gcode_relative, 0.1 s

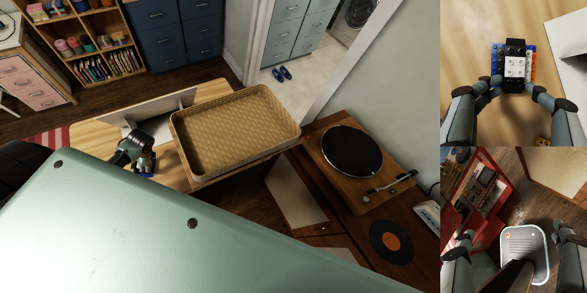R 170 -175 765, 48 34 -81, 0 -92 -39, 126, tips 0 -75 146, 12 74 147, -12 74 147. L 293 453 892, -5 24 -97, 92 38 5, 38, tips 0 28 145, 12 -26 147, -12 -27 147. Base. Camera 110 24 1669, 44 18 -88, 37 -93 0

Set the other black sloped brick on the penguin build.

T2 G91 G1 X-0.3 Y-0.1 Z1.6 A0.0 B0.0 C0.0 S38.9
